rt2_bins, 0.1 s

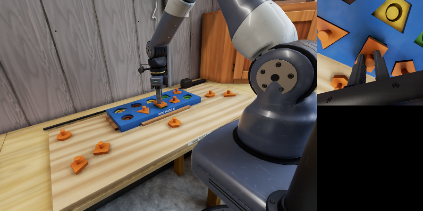R 511 31 78, 0 0 -100, 72 -69 0, 17. Base. Camera -75 392 372, 78 -47 -42, -54 -84 -6

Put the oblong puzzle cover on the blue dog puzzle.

0 128 128 126 128 128 128 225 128 128 128
